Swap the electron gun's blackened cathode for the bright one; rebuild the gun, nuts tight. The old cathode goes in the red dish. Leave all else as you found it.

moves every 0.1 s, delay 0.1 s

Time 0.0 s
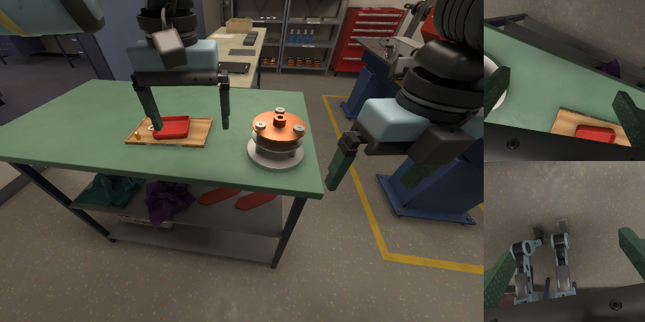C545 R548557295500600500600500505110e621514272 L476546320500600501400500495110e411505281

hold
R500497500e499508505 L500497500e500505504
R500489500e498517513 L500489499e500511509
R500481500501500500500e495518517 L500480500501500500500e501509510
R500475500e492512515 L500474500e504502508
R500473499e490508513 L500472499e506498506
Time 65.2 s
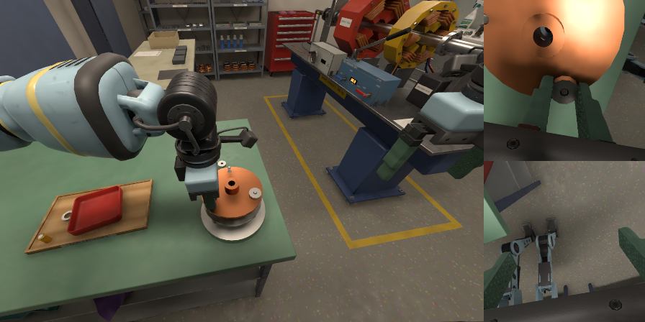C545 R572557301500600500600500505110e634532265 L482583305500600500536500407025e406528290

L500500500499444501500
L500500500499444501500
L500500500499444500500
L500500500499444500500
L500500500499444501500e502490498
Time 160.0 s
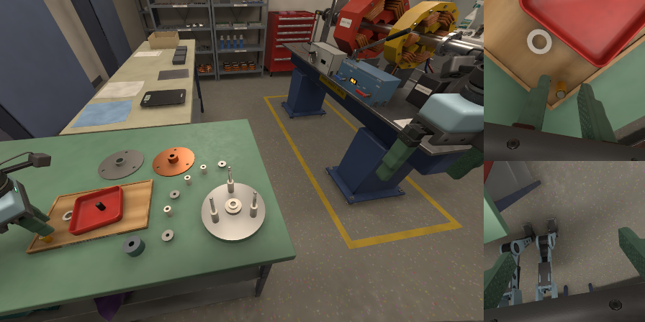C545 R572558301500600500600500505110e634532265 L386599295500600501576500436030e355544224

L498500498
hold
hold
L500507498
L499514496
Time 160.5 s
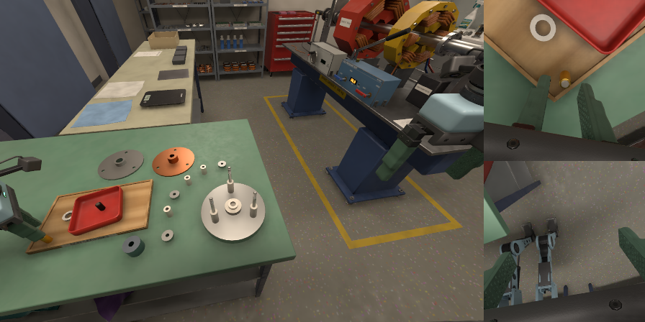C545 R572558301500600500600500505110e634532265 L384599293500600501576500436030e355544221

L499517497
L499515499
L500510500
hold
hold
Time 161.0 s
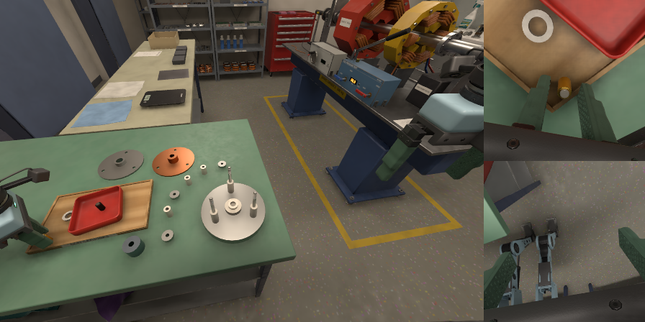C545 R572558301500600500600500505110e634532265 L384607292500600500576500436030e355545220

L500499500500500500470
hold
L500500500
hold
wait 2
L500492500500501500500
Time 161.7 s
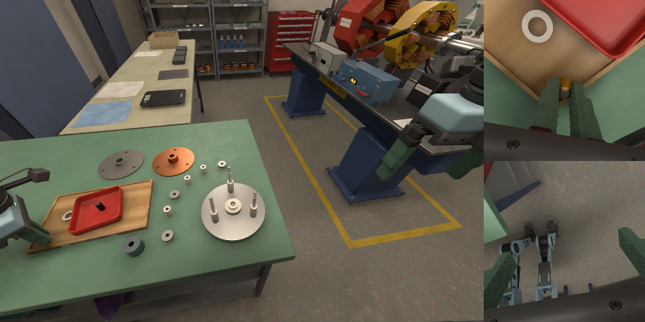C545 R572558301500600500600500505110e634532265 L384606292500600500576500436012e355545220

L501483500
L505475501
L512472502500501500500
L527476506500502500500
L541483508500502500500
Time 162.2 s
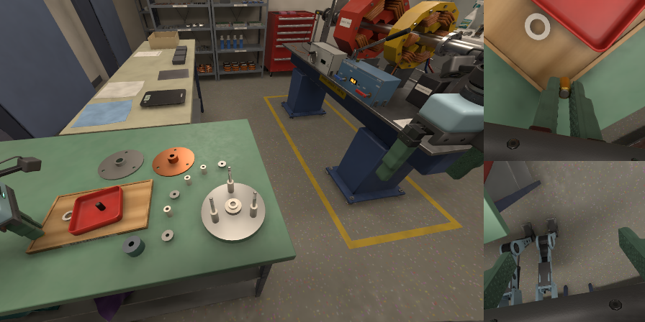C545 R572558301500600500600500505110e634532265 L386597292500600501575501434012e355544221

L549487509500502500500e506490537
L552487510500502499500e510485541
L552486510500502499500
L552487510500502500500
L551487510500502500500
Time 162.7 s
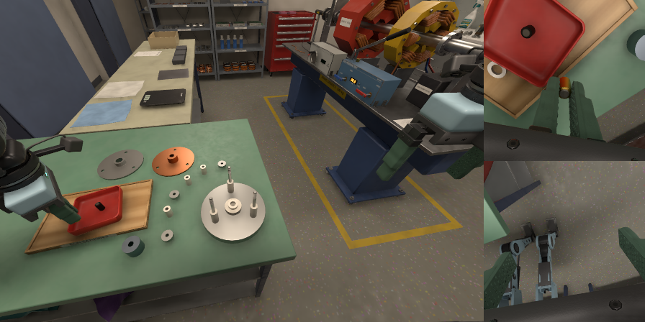C545 R572557301500600500600500505110e634532265 L411588297500600501573501431012e359538241

L551487510
L552487510500502499500
L552487509e532485542
L551486510500502500500e535483538
L551487510500502500500e538483536
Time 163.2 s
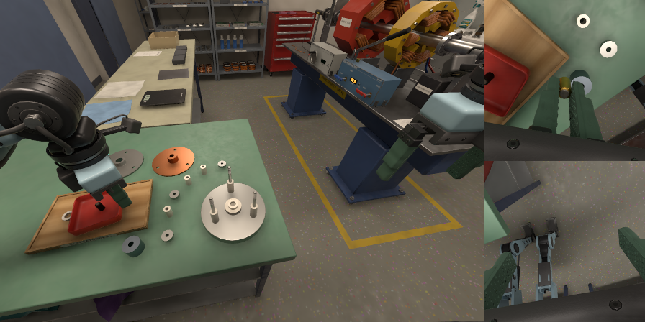C545 R572558301500600500600500505110e634532265 L442580304500600501570501429012e377529269

L552489510500502500500
L552490510500502499500
L552494510500502499500
L553496510
L553498510501502500500e549492522
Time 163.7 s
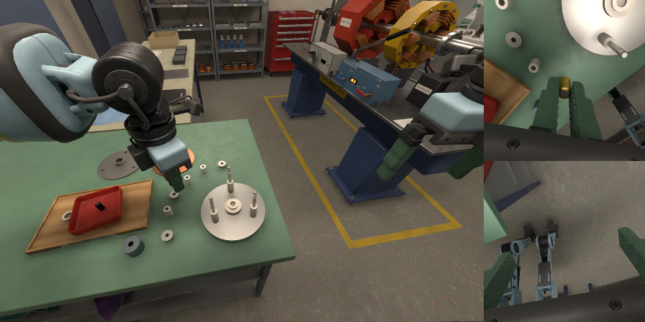C545 R572557301500600500600500505110e634532265 L467575309500600500568500427012e395524284

L551501510501503500500
L542506509
L531514506500501499500
L516528503500501499500
L505539501500502499500
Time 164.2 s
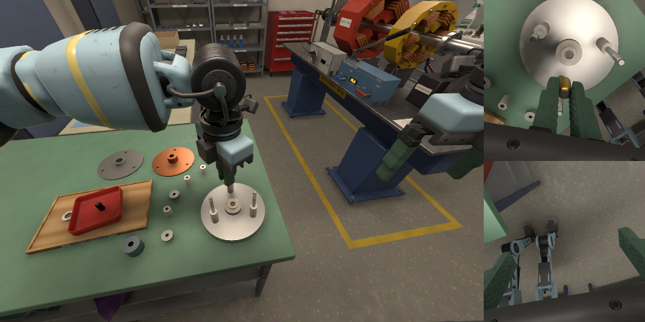C545 R572558301500600500600500505110e634532265 L491578315500600501565501424012e417524293

L500536499
L499524499500501500500
L500512500
hold
hold
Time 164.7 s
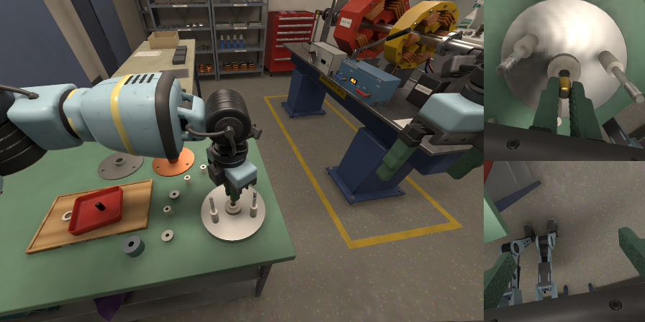C545 R572558301500600500600500505110e634532265 L493593315500600500564500423012e419532295

hold
L499503500
L498507499
L499511499
L500511500
L500512500
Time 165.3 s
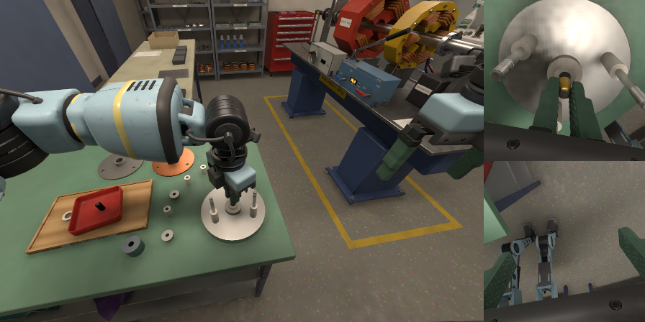C545 R572558301500600500600500505110e634532265 L493596315500600500564500423012e418534295

L500511500
L500507500
L500502500
hold
hold
L500500500500500500518
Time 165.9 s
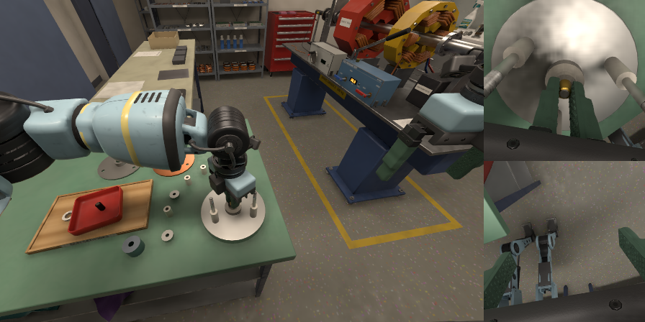C545 R572558301500600500600500505110e634532265 L493600315500600500564500423012e419536296

hold
hold
hold
hold
hold
L500491500
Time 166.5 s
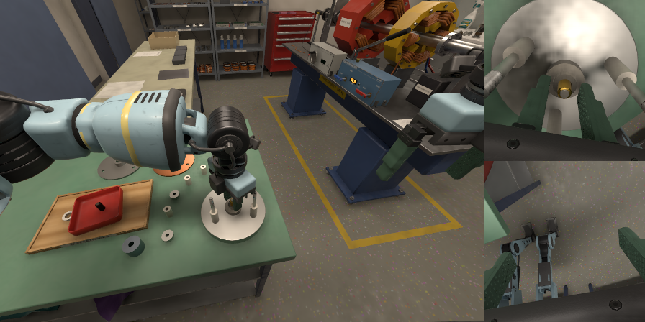C545 R572558301500600500600500505110e634532265 L493600315500600500564500423030e419536296

L500480500
L500464500e500479497
L499455500e498473495
L494459498
L486472494500500500521
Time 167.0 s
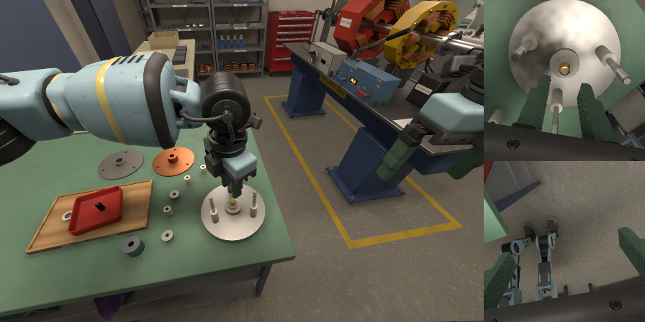C545 R572558301500600500600500505110e634532265 L492582314500600501564500423030e417526294

L471485488
L457495483
L449501479
L448504478
L450510478e452506472
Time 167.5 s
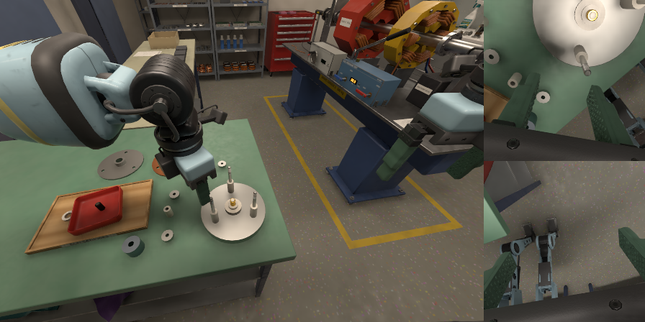C545 R572558301500600500600500505110e634532265 L473579306501600501564500423051e401525287

L452518479
L454525480
L456530481
L458532482
L461530483
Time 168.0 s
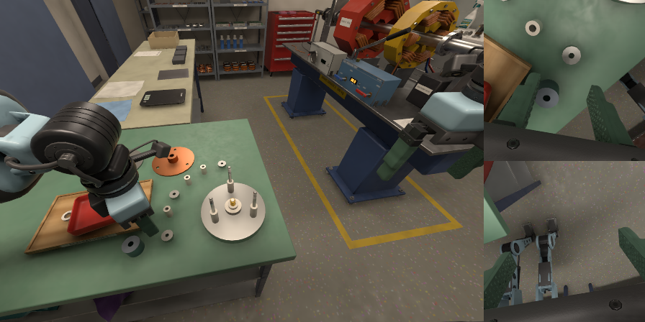C545 R572557301500600500600500505110e634532265 L445592293501600501564500423051e373534266

L471524487e478512472
L482517492e489506483
L492509497
hold
hold
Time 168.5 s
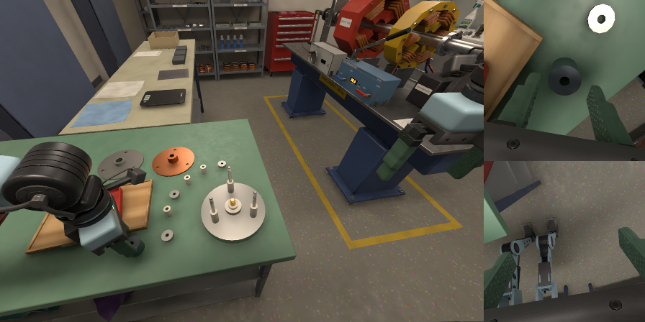C545 R572557301500600500600500505110e634532265 L436600289500600501564500423051e366538257

hold
L500506500
L500514500
L500517500
L501516500
L500510500
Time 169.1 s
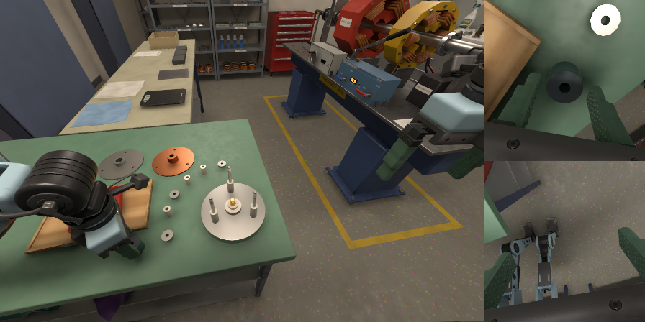C545 R572557301500600500600500505110e634532265 L436605289500600500564500423051e367541258

hold
L500500500
L501500500500500500460
L500500500500500500460
L500499500500500500460
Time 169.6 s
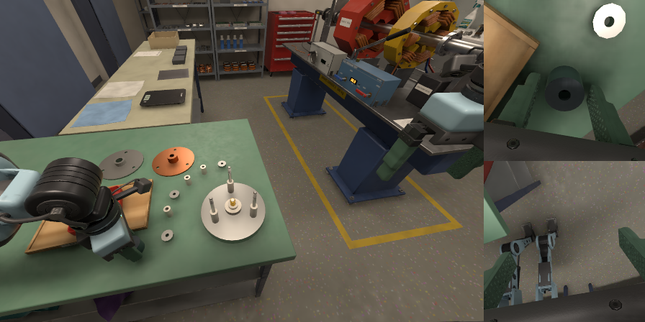C545 R572557301500600500600500505110e634532265 L437608289500600501564500423046e367542258

L500499500500500500490
L500499500500500500490
L500500500500500500490
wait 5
L500492500
L501482501
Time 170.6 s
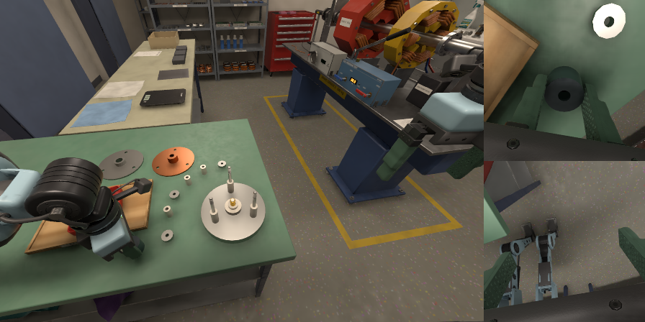C545 R572557301500600500600500505110e634532265 L437608289500600500564500423037e367542258

L506470503
L513461506e510480512
L524461511e519478523
L533465514e528479531
L538469516e532479533
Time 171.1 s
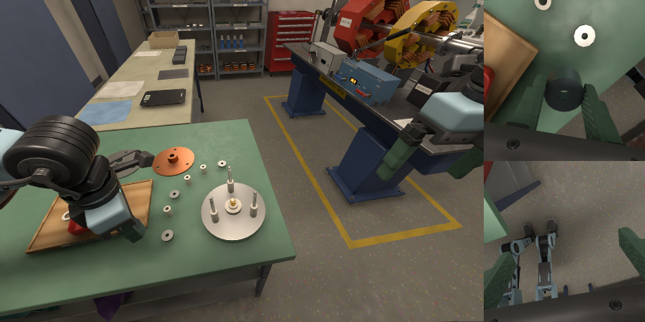C545 R572557301500600500600500505110e634532265 L446588294500600500564500423037e374532267

L539471517e535479530
L540474517
L542477518
L545485519
L547492520
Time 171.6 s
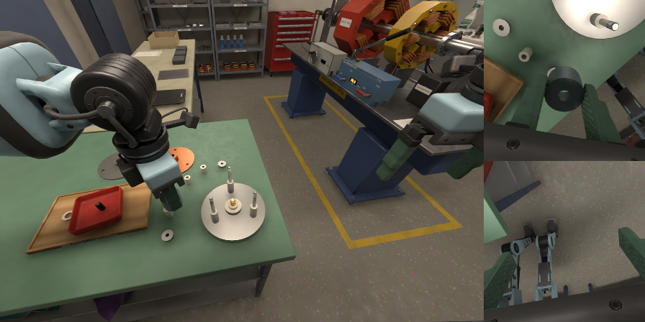C545 R572558301500600500600500505110e634532265 L466576303500600500564500423037e390524280

L547497520
L546500520e545495518
L540503518
L532508514
L519522508
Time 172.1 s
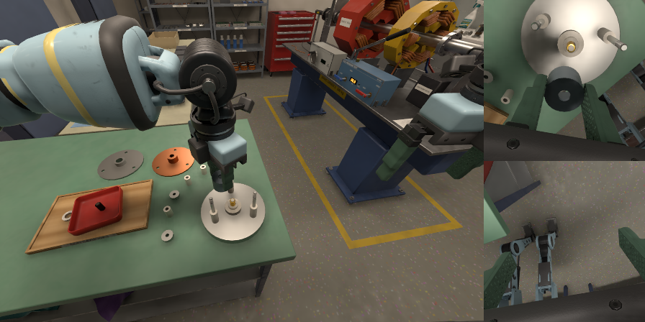C545 R572558301500600500600500505110e634532265 L489576313500600500564500423037e413522292

L507533503
L500531500
L499521500
L499511500
hold
